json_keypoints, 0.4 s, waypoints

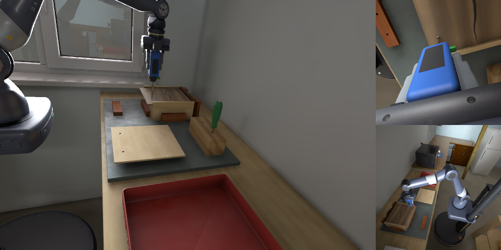R 561 197 251, 0 1 -100, 100 1 0, 42. Base. Camera 357 -726 454, 36 82 -44, 93 -34 14
{"arm": {"points": [560.1, 195.5, 370.7, 529.7, 196.3, 250.6, 591.5, 197.1, 250.9]}, "base": [0.0, 0.0, 0.000]}

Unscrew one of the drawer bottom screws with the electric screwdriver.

{"arm": {"points": [560.0, 195.3, 362.1, 534.5, 196.1, 242.1, 586.2, 196.8, 242.2]}, "base": [0.1, 0.0, 0.000]}
